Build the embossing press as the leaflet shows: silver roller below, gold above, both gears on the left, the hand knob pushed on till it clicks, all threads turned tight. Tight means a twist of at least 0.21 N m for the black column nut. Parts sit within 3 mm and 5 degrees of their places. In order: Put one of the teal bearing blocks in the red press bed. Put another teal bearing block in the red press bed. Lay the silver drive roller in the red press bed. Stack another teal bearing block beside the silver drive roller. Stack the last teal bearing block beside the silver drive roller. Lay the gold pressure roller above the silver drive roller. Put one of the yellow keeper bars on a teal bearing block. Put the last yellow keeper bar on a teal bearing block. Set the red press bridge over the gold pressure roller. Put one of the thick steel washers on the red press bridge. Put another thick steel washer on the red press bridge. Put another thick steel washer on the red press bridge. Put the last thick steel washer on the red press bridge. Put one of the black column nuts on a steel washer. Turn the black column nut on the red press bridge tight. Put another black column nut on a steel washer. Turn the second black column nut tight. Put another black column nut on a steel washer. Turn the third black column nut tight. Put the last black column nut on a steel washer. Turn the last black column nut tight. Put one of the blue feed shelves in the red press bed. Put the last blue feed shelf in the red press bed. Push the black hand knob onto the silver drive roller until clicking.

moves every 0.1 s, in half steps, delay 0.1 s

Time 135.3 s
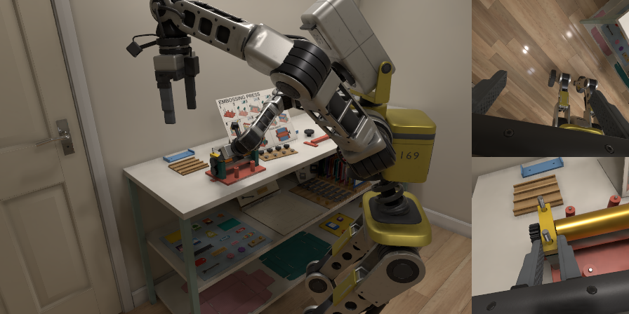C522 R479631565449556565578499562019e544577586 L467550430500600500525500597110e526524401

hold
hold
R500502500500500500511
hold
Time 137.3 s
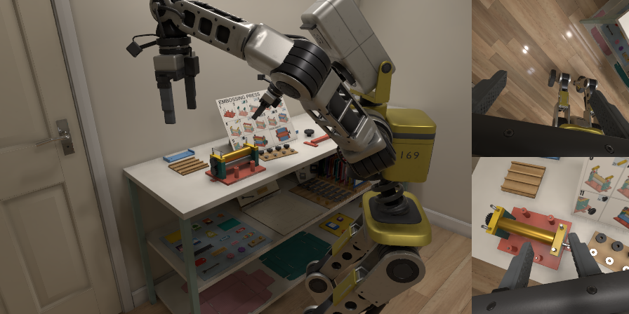C522 R515598595444580523537499593047e610573609 L467550430500600500525500597110e526524401

R595538576495460475500e572542475
R597540576497458473500e551536478
R597540576499458474500
R597542578501458474500
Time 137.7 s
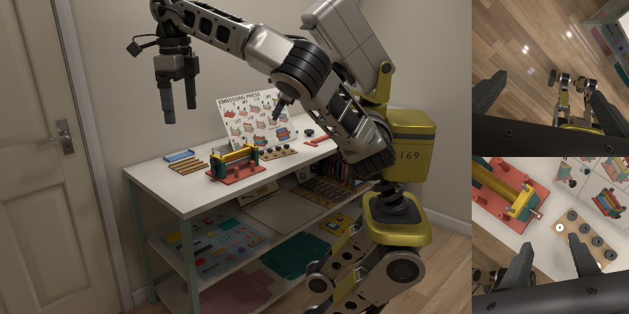C522 R539607615458591501502500600047e628583604 L467550430500600500525500597110e526524401

R597540578503460474500
R597538580505462474500
R597540582507462477500e506502497
R597540582509462477500e502504498
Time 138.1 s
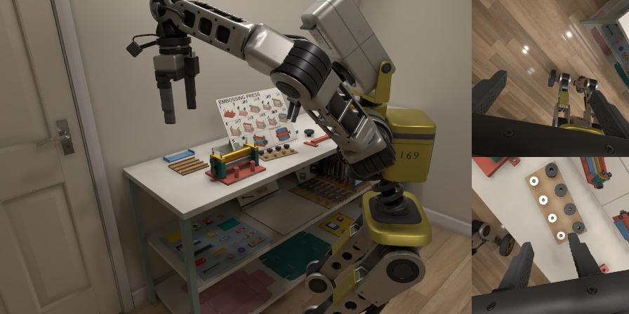C522 R558615630473596493476500597047e633584602 L467550430500600500525500597110e526524401

R597538582511466477500
R596538584511468479500
R594536584510470481500
R589534581510472485500e494498503
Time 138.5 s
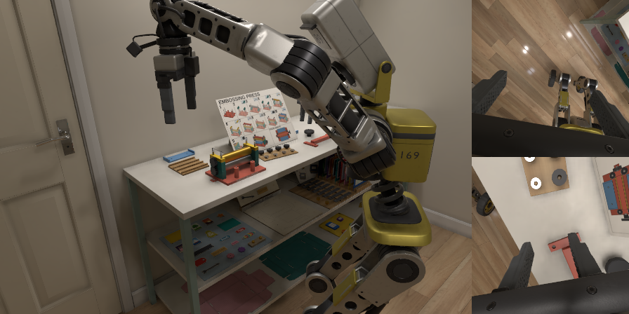C522 R579623648490599494451500587047e634583601 L467550430500600500525500597110e526524401

R574530570510478487500
R554522551509486491500
R533512530507492493500
R512504514
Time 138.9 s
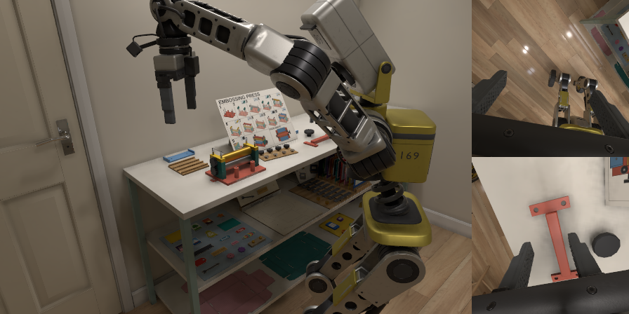C522 R595630663499600498438500578047e633583602 L467550430500600500525500597110e526524401

hold
hold
R500500502500500500500
hold
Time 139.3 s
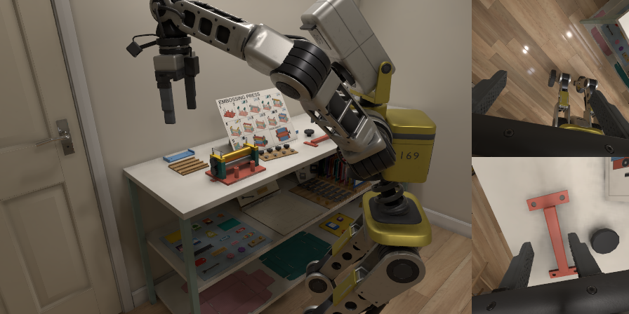C522 R597630665500600500437500577047e632582602 L467550430500600500525500597110e526524401

R498500500
hold
R502502502502500498500
R511518509507500493500
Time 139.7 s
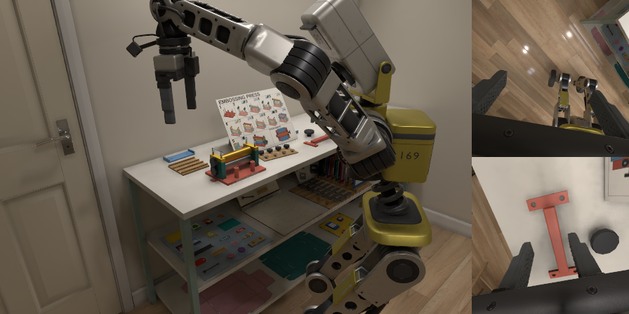C522 R597630665500600500437500577047e632582602 L467550430500600500525500597110e526524401

R522540519512500485500
R533560530519500476500
R538572535524500473500
R533572530519498478500
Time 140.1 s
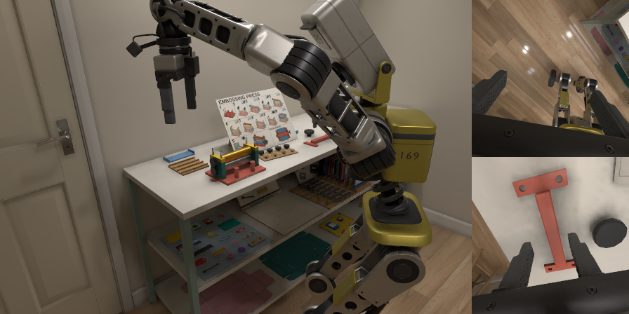C522 R602641670514598511437500577047e632582602 L467550430500600500525500597110e526524401

R522566521514498484500e485504508
R509552511e485506508
R502536502e489502507
R502518500e496500501
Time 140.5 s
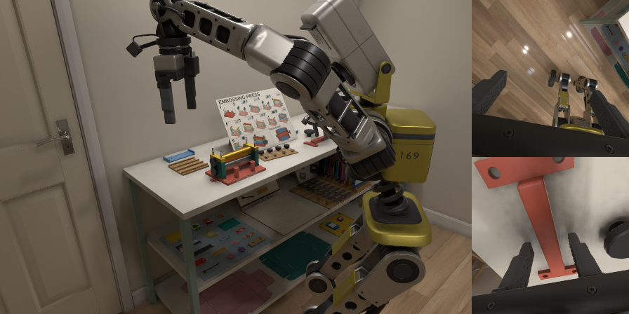C522 R606653674524595520436500577047e629582603 L467550430500600500525500597110e526524401

R500506500500500500464e500502498
Re500504500
hold
R500498500
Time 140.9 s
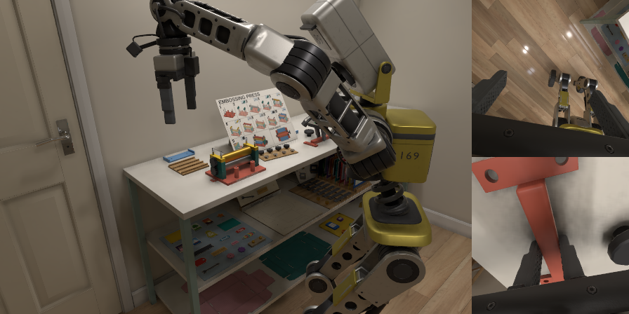C522 R606656674524595520436500577024e629582604 L467550430500600500525500597110e526524401

hold
hold
R500478500
R495456495
R472442478
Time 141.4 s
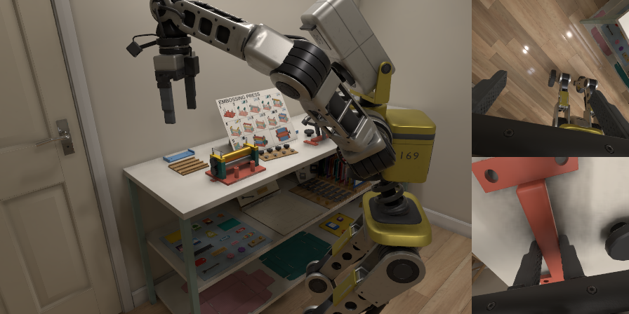C522 R606652674524595520436500577024e629582603 L467550431500600500525500597110e526524401

R447436459
R424444444
R411458435
R404464428
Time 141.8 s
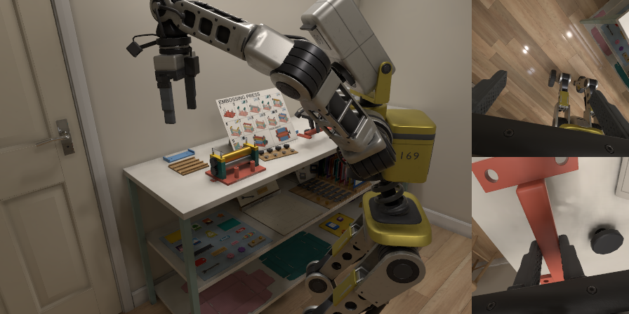C522 R593640664524595520436500577024e632581602 L467550430500600500525500597110e526524401

R402464428
R404462428
R404462428
R402464428
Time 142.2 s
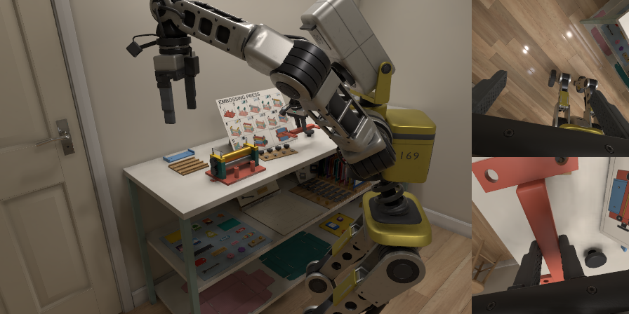C522 R573632648524595520436500577024e626579605 L467550430500600500525500597110e526524401

R402464428
R404464428
R406464428
R406464428e416474508
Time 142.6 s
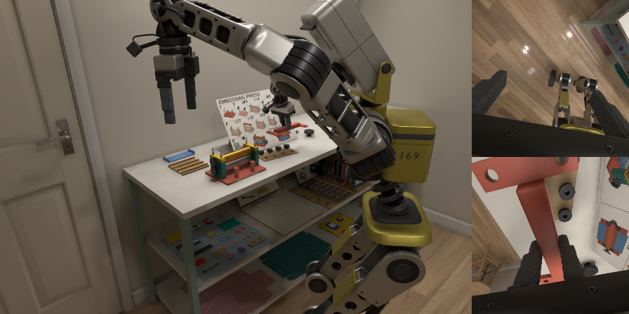C522 R552624632524595520436500577024e612576609 L467550430500600500525500597110e526524401

R406464428e413464501
R404470428e408468497
R404474430
R402484428
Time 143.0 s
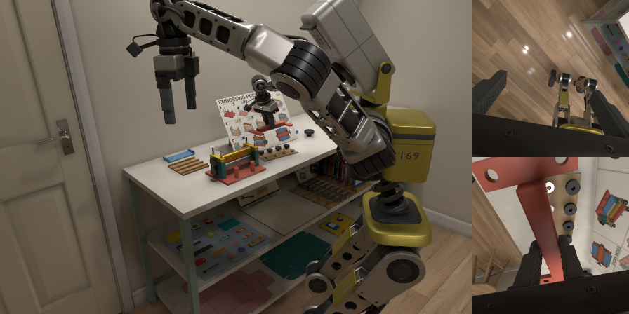C522 R531617616524595520436500577024e592570610 L467550430500600500525500597110e526524401

R402490426
R402498426
R404504428
R406510430
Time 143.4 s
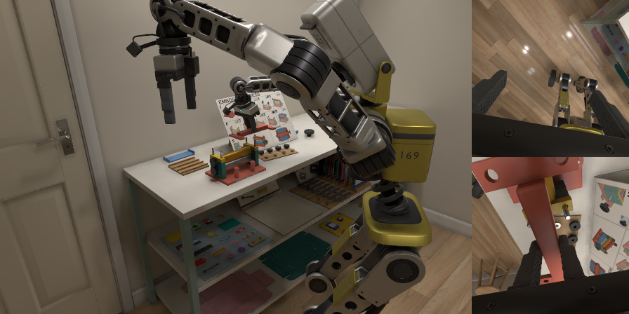C522 R509616599524595520436500577024e570566604 L467550430500600500525500597110e526524401

R413514435
R436514450
R458510469
R479504487
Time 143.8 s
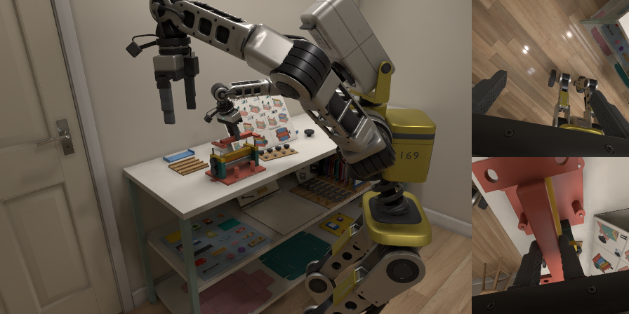C522 R494619587524595520436501577024e551567592 L467550430500600500525500597110e526524401

R494500497
hold
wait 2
R500498500
R500502498
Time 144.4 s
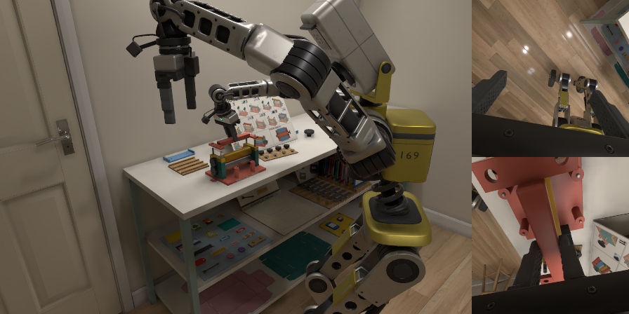C522 R491620585524595520436500577024e549567590 L467550430500600500525500597110e526524401

R500506498
R500508498
R500508498
R500508500
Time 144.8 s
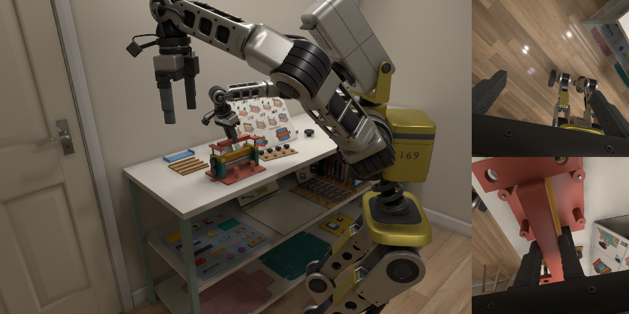C522 R491621585524595520436500577024e548568590 L467550430500600500525500597110e526524401

R500508500e502498500
R500508500e502498500
R500508500
R500508500
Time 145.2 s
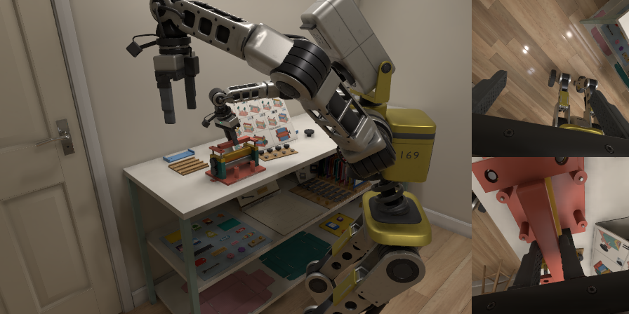C522 R491624585524595520436500577024e548568590 L467550430500600500525500597110e526524401

R500508500
R500508500
R500508500502498500500
R498506498
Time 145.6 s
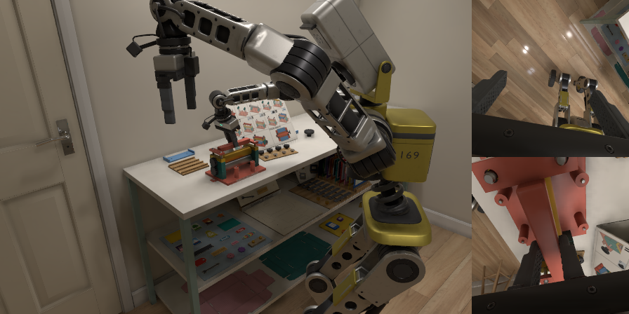C522 R491626585524595520436500577024e548569590 L467550430500600500525500597110e526524401

R498502498
R500500498
R500500498500502500500
R502502498498500500500
R502502500
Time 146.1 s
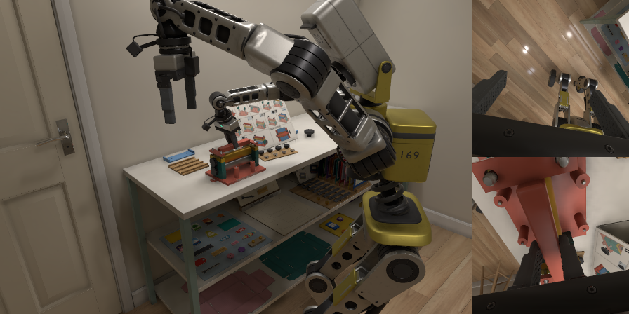C522 R491627585524595521436499577024e548570590 L467550430500600500525500597110e526524401

R502500502500500500500
R500500502
R498500502
hold
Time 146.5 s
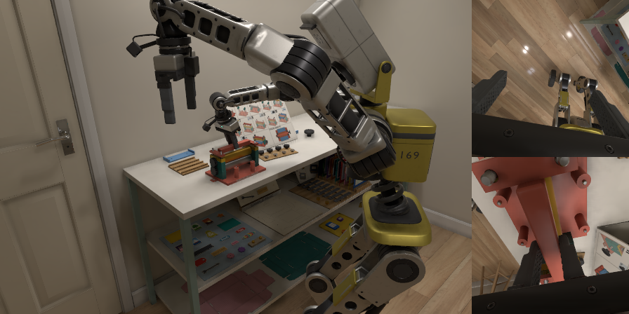C522 R491628585524595520436500577024e548570590 L467550430500600500525500597110e526524401

R498500500
R500500498
R500504498
R500506500
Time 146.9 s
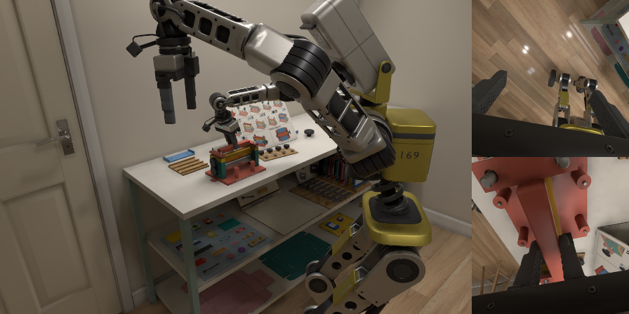C522 R491628585524595520436500577024e548570590 L467550430500600500525500597110e526524401

R500508500
R500508500
hold
hold
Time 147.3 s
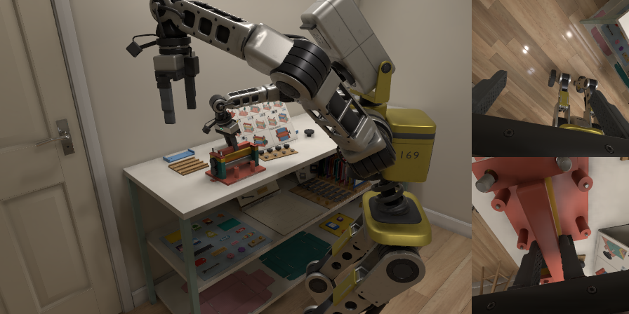C522 R491630585524595520436500577024e548571590 L467550430500600500525500597110e526524401

hold
R500500500500500500510
hold
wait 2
R500490500
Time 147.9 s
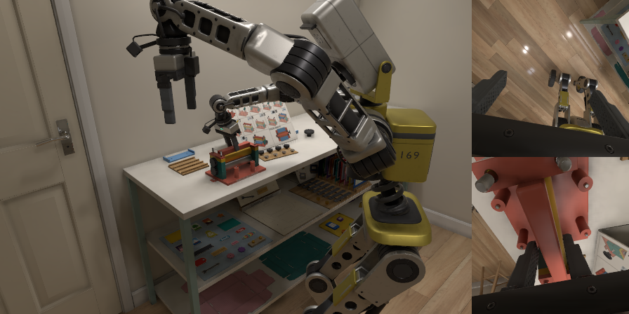C522 R491630585524595520436500577034e548571590 L467550430500600500525500597110e526524401

R500470500
R513452508500508502500
R537442525498524504500
R561452544495540505497
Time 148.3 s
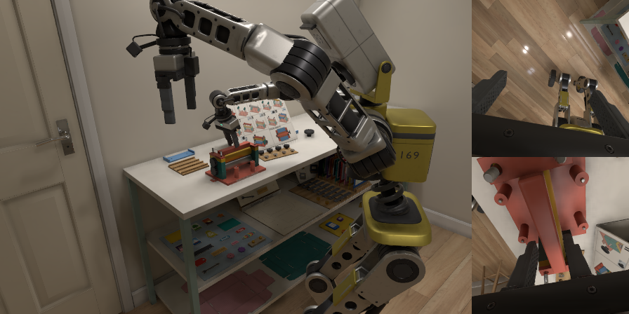C522 R492624585524595520437499578034e549569591 L467550430500600500525500597110e526524401

R583476561495552509500
R594494568495560509500
R596502570497564512500
R594512570499568512500
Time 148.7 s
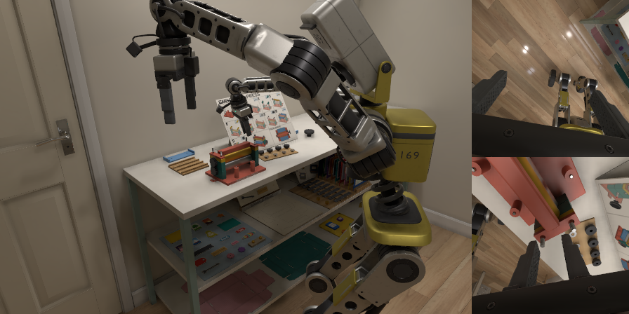C522 R509617598522597507471500596031e568568603 L467550430500600500525500597110e526524401

R592522570499570512500
R590534570501570512500
R588542569503570512500
R584550567505568511500
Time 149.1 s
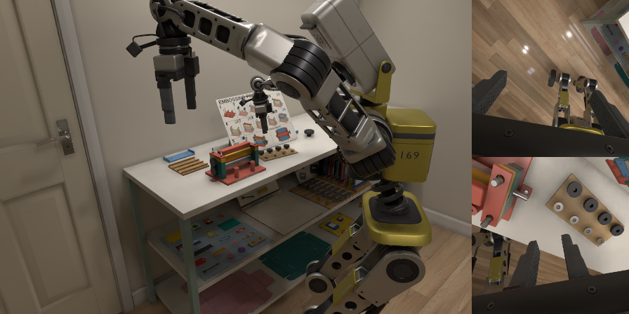C522 R529622614513599497523500597031e594572610 L467550430500600500525500597110e526524401

R583558565507566511500
R581560564507560509500
R577558562507552507500
R564550552505540505500e550512484
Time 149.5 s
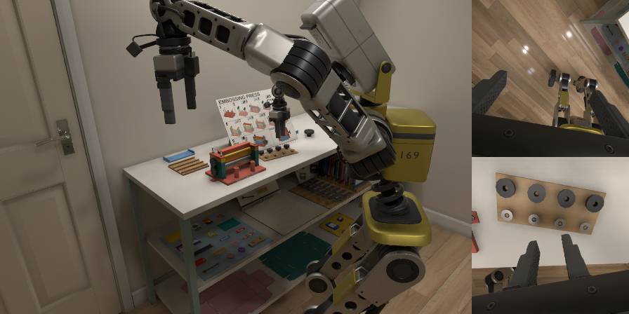C522 R548634628503600497567500574031e615576608 L467550430500600500525500597110e526524401

R548536538504526502500e534510488
R527518524504514502500e519504492
R511506509502504500500e504500497
Re500502500
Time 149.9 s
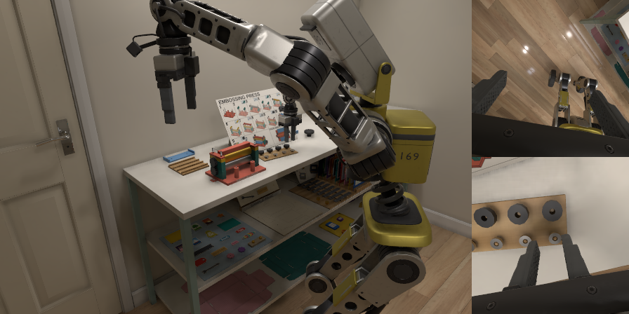C522 R558642637500600500582500558031e623578606 L467550430500600500525500597110e526524401

R498500500
hold
hold
R505512493
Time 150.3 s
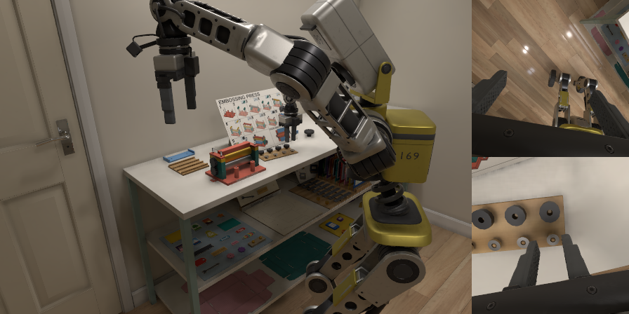C522 R559643638500600500582500557031e623578606 L467550430500600500525500597110e526524401

R510528487
R510538487
R507540489
R505536495
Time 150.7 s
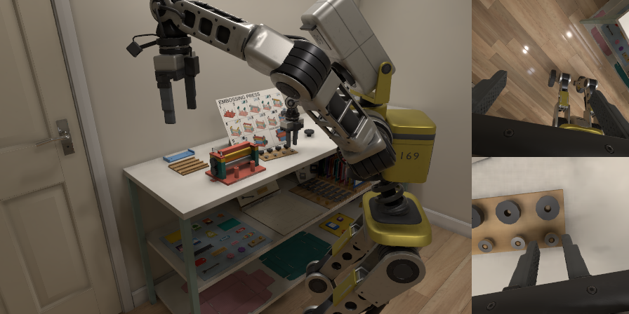C522 R560648635500600500582500557031e624578606 L467550430500600500525500597110e526524401

R502528498
R500514500
hold
hold
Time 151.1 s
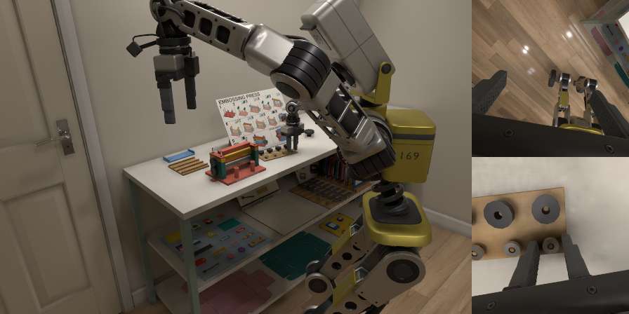C522 R561654635500600500582500557031e624578606 L467550430500600500525500597110e526524401

R500500500500500500479
hold
hold
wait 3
R500478500
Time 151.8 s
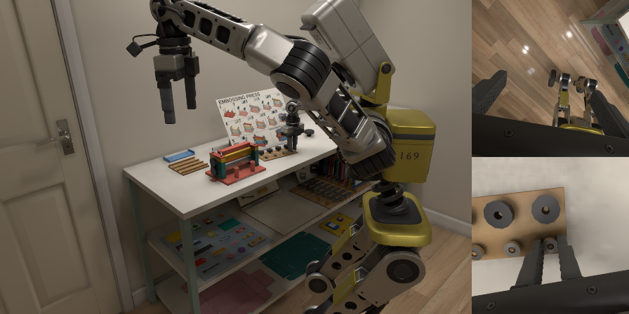C522 R561654635500600500582500557020e624578606 L467550430500600500525500597110e526524401

R494454497
R472432484
R445422471500498500500
R420422460500496500500
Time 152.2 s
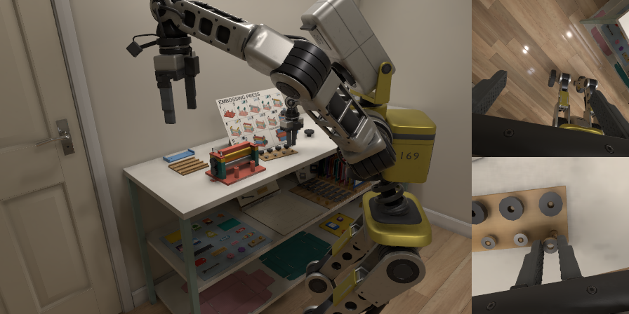C522 R558645633500600500582500557020e624578606 L467550430500600500525500597110e526524401

R407428452500494500500
R403432452
R403434452498496500500e412480511
R399440449498494500500e405474506
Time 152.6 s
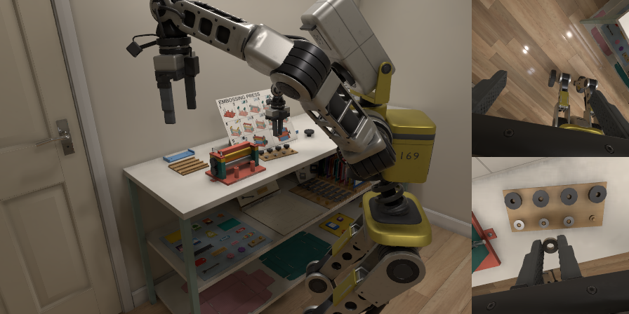C522 R539628623500600501580500560020e610576609 L467550430500600500525500597110e526524401

R398452447e401470500
R396478447500496500500
R399500449500496500500
R424514460
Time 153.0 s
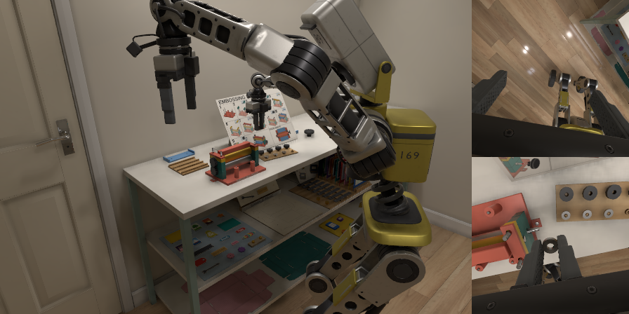C522 R517618612500600500578500563020e588570609 L467550430500600500525500597110e526524401

R451516474
R475512489
R492504497
hold
